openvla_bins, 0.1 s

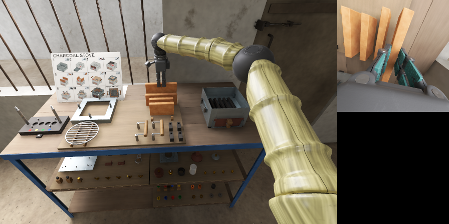R -42 -172 959, 0 77 63, -5 -63 77, 20. Base. Head -9 39. Camera 618, 0 -77 -64

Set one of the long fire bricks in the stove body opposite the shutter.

139 118 117 128 128 128 0 128 128 128 128 128
